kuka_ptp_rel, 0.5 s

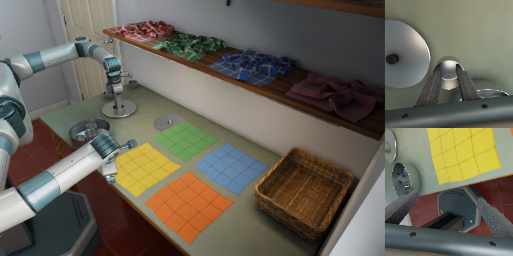R joints 92 104 -83 120 -52 81 -152, 358 -445 948, 11 60 -79, -16 -78 -61, 128. L joints 95 21 -90 106 94 -90 81, 549 31 882, 1 0 -100, -7 -100 -1, 32. Torso joints 587. Base. Camera 229 -1222 1647, 44 68 -58, 85 -52 4

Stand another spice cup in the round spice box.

R: PTP_REL {A1 -0.10, A2 0.02, A3 -0.20, A4 0.05, A5 -0.11, A6 -0.23, A7 -0.14}
L: PTP_REL {A1 0.81, A2 -6.81, A3 0.37, A4 5.58, A5 0.82, A6 1.02, A7 3.65}
L: GRIP(39.7)
SET_torso({t1 1.7})
